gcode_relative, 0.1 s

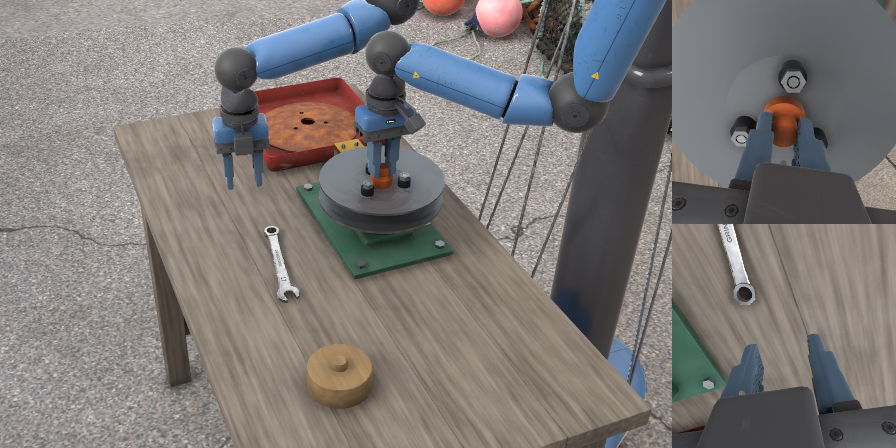R 615 -153 109, 0 0 -100, 98 -18 0, 42. L 387 -38 149, 1 0 -100, -100 1 -1, 22. Base. Camera 980 1178 994, -31 -75 -58, -93 38 1

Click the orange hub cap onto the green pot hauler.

T2 G91 G1 X0.0 Y0.0 Z-1.0 A-0.2 B0.2 C0.1 S34.9
